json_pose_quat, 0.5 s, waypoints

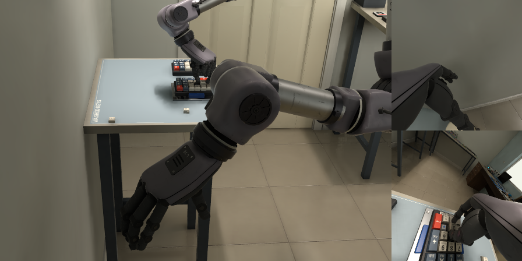R 120 -400 50, 0 0 -100, -81 59 0, 7, tips 14 31 125, 22 61 126, 5 45 62, -12 43 56, -28 40 51. L 487 386 215, 0 0 -100, -100 0 0, 96, tips 15 12 123, 26 -105 124, 5 -106 125, -16 -106 122, -40 -102 103. Base. Camera 656 912 700, -32 -80 -51, -94 35 4
{"right": {"position": [0.120, -0.400, 0.050], "rotation": [0.002, 0.452, -0.892, 0.002], "gripper": 0.007, "thumb": [0.014, 0.031, 0.125], "index": [0.022, 0.061, 0.126], "middle": [0.005, 0.045, 0.062], "ring": [-0.012, 0.043, 0.056], "little": [-0.028, 0.040, 0.051]}, "left": {"position": [0.487, 0.386, 0.215], "rotation": [0.000, -0.707, 0.707, 0.000], "gripper": 0.096, "thumb": [0.015, 0.012, 0.123], "index": [0.026, -0.105, 0.124], "middle": [0.005, -0.106, 0.125], "ring": [-0.016, -0.106, 0.122], "little": [-0.040, -0.102, 0.103]}, "base": [0.000, 0.000, 0.000]}

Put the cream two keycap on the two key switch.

{"right": {"position": [0.109, -0.390, 0.058], "rotation": [0.032, 0.452, -0.891, -0.027], "gripper": 0.021, "thumb": [0.014, 0.022, 0.125], "index": [0.023, 0.071, 0.126], "middle": [0.005, 0.044, 0.073], "ring": [-0.012, 0.041, 0.064], "little": [-0.027, 0.037, 0.059]}, "left": {"position": [0.487, 0.386, 0.214]}}
